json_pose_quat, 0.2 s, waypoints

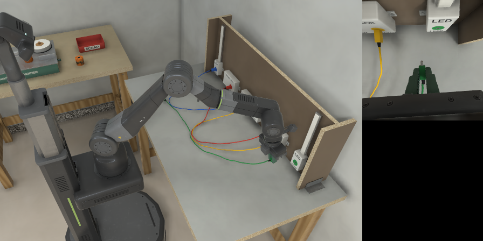R 667 -329 916, 25 2 -97, 6 -100 0, 12. Base. Camera 9 -954 1902, 28 68 -68, 93 -38 0
{"arm": {"position": [0.667, -0.329, 0.916], "rotation": [0.005, -0.992, -0.031, -0.126], "gripper": 0.012}, "base": [0.000, 0.000, 0.000]}

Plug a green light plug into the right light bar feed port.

{"arm": {"position": [0.697, -0.363, 0.906], "rotation": [0.003, -0.991, -0.026, -0.128], "gripper": 0.000}}
